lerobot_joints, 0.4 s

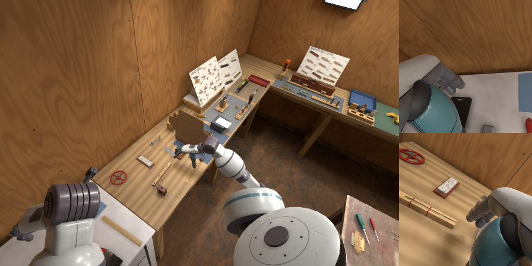R joints -11 25 66 128 52 -80 5, 304 -678 82, 13 3 -99, 85 -51 10, 119, tips 21 -13 152, 30 130 153, 5 130 154. L joints 121 13 -58 95 61 -114 67, 692 -94 538, 0 0 -100, -100 0 0, 119, tips 22 14 152, 30 -130 154, 6 -130 154. Torso joints 483. Base. Camera 370 128 1191, -11 -69 -72, -99 5 11
{"right_j1.pos": -11.2, "right_j2.pos": 24.8, "right_j3.pos": 65.7, "right_j4.pos": 128.3, "right_j5.pos": 52.5, "right_j6.pos": -79.8, "right_j7.pos": 5.3, "right_grip.pos": 100, "right_thumb_x.pos": 21.0, "right_thumb_y.pos": -13.5, "right_thumb_z.pos": 151.9, "right_index_x.pos": 29.8, "right_index_y.pos": 129.8, "right_index_z.pos": 153.4, "right_middle_x.pos": 5.4, "right_middle_y.pos": 130.1, "right_middle_z.pos": 154.1, "left_j1.pos": 120.7, "left_j2.pos": 13.3, "left_j3.pos": -57.9, "left_j4.pos": 94.6, "left_j5.pos": 61.3, "left_j6.pos": -114.1, "left_j7.pos": 66.9, "left_grip.pos": 100, "left_thumb_x.pos": 21.5, "left_thumb_y.pos": 13.5, "left_thumb_z.pos": 151.9, "left_index_x.pos": 29.9, "left_index_y.pos": -129.6, "left_index_z.pos": 153.6, "left_middle_x.pos": 5.8, "left_middle_y.pos": -130.1, "left_middle_z.pos": 154.5, "t1.pos": 482.9, "forward.pos": 0.0, "left.pos": 0.0, "turn_left.pos": 0.0}

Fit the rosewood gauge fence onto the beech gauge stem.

{"right_j1.pos": -10.7, "right_j2.pos": 25.7, "right_j3.pos": 64.8, "right_j4.pos": 128.2, "right_j5.pos": 51.6, "right_j6.pos": -80.3, "right_j7.pos": 6.2, "right_grip.pos": 75, "right_thumb_x.pos": 21.3, "right_thumb_y.pos": 5.9, "right_thumb_z.pos": 153.0, "right_index_x.pos": 29.7, "right_index_y.pos": 111.3, "right_index_z.pos": 154.6, "right_middle_x.pos": 5.5, "right_middle_y.pos": 113.9, "right_middle_z.pos": 154.1, "left_j1.pos": 125.3, "left_j2.pos": 14.6, "left_j3.pos": -64.7, "left_j4.pos": 100.7, "left_j5.pos": 68.8, "left_j6.pos": -111.4, "left_j7.pos": 76.7, "left_grip.pos": 81, "left_thumb_x.pos": 21.7, "left_thumb_y.pos": -1.0, "left_thumb_z.pos": 153.0, "left_index_x.pos": 29.8, "left_index_y.pos": -114.5, "left_index_z.pos": 154.8, "left_middle_x.pos": 5.9, "left_middle_y.pos": -114.3, "left_middle_z.pos": 154.4, "t1.pos": 482.7, "forward.pos": -0.1, "left.pos": -0.2, "turn_left.pos": 0.0}
